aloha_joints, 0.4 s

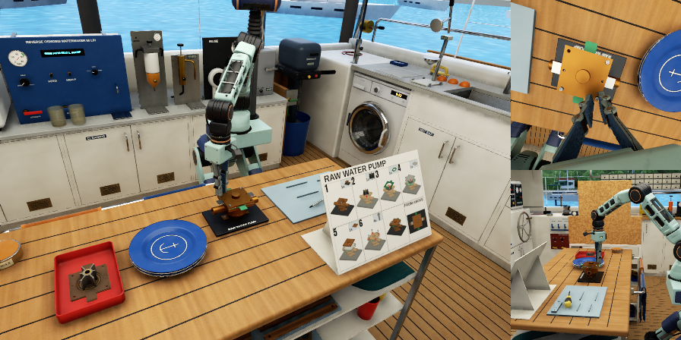R joints 13 36 -26 85 17 62 106, 505 -280 113, 1 0 -100, 51 -86 0, 13. Torso joints 238. Base. Camera 1389 -648 745, -75 43 -50, 47 88 5
[0.228, 0.631, -0.454, 1.489, 0.302, 1.089, 1.856, 0.10, 0.238, 0.000, 0.000, 0.000]

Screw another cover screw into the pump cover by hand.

[0.366, 0.606, -0.245, 1.489, 0.162, 1.067, 0.988, 0.09, 0.237, 0.000, 0.000, 0.000]
